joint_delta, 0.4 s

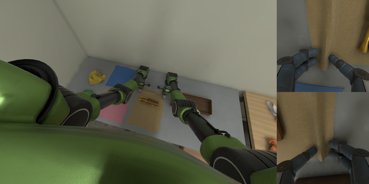R joints -13 31 38 9 -108 13, 530 -101 817, 0 0 -100, 100 0 0, 21, tips 0 -20 145, 12 18 146, -12 18 146. L joints -10 28 43 7 -111 10, 524 131 817, 0 0 -100, -100 -1 0, 21, tips 0 20 145, 12 -18 146, -12 -18 146. Torso joints 758. Base. Head 18 66. Camera 90 18 1741, 39 13 -91, 30 -95 0

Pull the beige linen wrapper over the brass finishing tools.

R499491510501498501488t500506501i500494501m500494501 L499490513501496502487t500492500i500506500m500506500 B500500500
